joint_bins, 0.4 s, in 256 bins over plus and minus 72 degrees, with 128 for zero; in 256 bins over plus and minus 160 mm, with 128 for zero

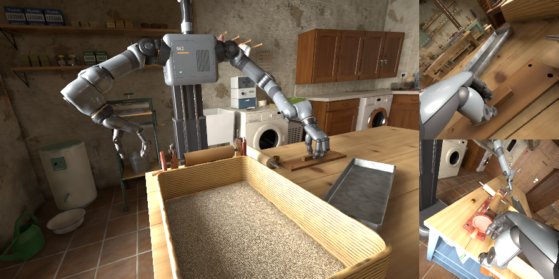R joints 21 62 -24 90 101 -80 -78, 504 -342 964, -1 -1 -100, -1 100 -1, 42, tips 17 17 124, 26 76 125, 6 76 125, -15 76 121. L joints 6 54 -34 86 36 -32 27, 549 400 831, 0 -1 -100, -100 6 0, 10, tips 17 -31 123, 24 -58 125, 6 -58 124, -13 -56 121. Torso joints 797. Base. Camera 1149 -296 1163, -91 31 -28, 34 94 -6

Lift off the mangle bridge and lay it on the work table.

132 129 124 156 118 131 159 71 128 133 127 128 125 128 128 126 128 128 126 128 128 128 128 128 128 127 128 39 126 150 136 129 114 133 128 122 130 128 122 130 128 128 128 128
